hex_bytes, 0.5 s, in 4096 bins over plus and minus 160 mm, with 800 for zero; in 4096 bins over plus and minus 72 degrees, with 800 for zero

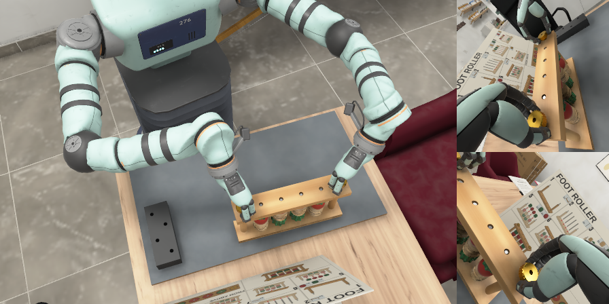R -17 910 391, 0 100 1, 47 1 -89, 23, tips 13 22 104, 18 58 105, 3 57 105. L 209 911 449, 1 100 1, 64 -1 77, 23, tips 15 -22 105, 18 -58 105, 3 -57 105. Camera 1077, -5 86 51, 100 5 0

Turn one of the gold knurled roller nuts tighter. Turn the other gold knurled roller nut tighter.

7FD8017F87F27FE96A9DE7FF7A580A80484E8057FC84480480080680580D7FD96F9FE8048608098027B08097FF7C7802
